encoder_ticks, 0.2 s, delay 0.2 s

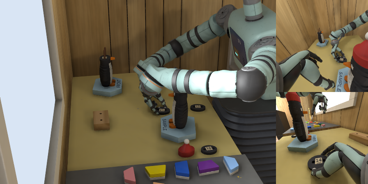R joints 57 38 -51 94 116 -61 22, 445 27 12, -60 44 -67, 60 80 -1, 31, tips 13 8 104, 12 68 105, 6 37 57. L joints 83 84 -71 105 151 -61 -1, 490 198 151, -38 -32 -87, -64 77 0, 44, tips 13 0 104, 13 -77 105, 5 -36 62. Torso joints 151. Base. Camera 625 1424 805, -6 -89 -45, -100 8 -2
2695,2477,1470,3116,3373,1355,2297,31,13,8,104,12,68,105,6,37,57,2998,3008,1240,3237,3771,1354,2036,44,13,0,104,13,-77,105,5,-36,62,151,0,0,2048

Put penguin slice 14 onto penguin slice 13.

2740,2560,1499,3192,3360,1383,2426,17,13,20,103,13,57,104,6,37,54,2998,3008,1240,3238,3771,1354,2036,44,13,-1,104,13,-78,105,5,-36,62,151,0,0,2048
